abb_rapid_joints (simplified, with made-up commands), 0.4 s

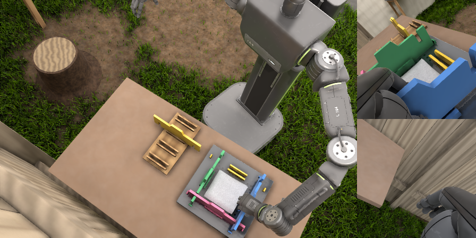R joints -61 69 89 126 87 -81 16, 354 -445 290, 0 0 -100, 100 0 0, 81, tips 13 -10 103, 18 89 104, 3 90 105, -11 90 102, -24 88 86. L joints 89 57 -113 59 140 -72 -89, 522 384 81, -13 2 -99, -20 98 4, 5, tips 12 -29 105, 18 -47 105, 3 -47 105, -11 -45 102, -24 -43 92. Torso joints 712. Base. Camera 826 333 1249, -25 -30 -92, -77 63 0
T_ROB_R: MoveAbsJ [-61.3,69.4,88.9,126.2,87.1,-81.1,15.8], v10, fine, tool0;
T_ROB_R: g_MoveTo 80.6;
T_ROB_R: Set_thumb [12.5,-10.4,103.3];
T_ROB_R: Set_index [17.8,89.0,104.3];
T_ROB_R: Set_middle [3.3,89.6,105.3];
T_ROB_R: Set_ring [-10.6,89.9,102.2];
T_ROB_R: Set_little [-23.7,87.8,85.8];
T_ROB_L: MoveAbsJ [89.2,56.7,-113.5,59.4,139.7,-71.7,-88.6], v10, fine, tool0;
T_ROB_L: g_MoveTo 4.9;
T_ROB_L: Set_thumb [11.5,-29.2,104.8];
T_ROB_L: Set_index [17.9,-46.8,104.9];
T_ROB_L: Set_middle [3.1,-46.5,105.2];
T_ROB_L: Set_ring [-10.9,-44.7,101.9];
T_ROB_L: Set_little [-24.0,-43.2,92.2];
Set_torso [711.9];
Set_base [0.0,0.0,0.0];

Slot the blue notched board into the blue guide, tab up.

T_ROB_L: MoveAbsJ [86.3,55.7,-112.7,57.5,140.2,-70.7,-90.4], v50, fine, tool0;
T_ROB_L: g_MoveTo 0.0;
T_ROB_L: Set_thumb [11.6,-40.5,101.5];
T_ROB_L: Set_index [17.2,-38.8,101.5];
T_ROB_L: Set_middle [3.2,-45.1,104.7];
T_ROB_L: Set_ring [-10.6,-43.0,101.1];
T_ROB_L: Set_little [-23.9,-43.2,92.2];
Set_base [0.0,0.1,0.0];
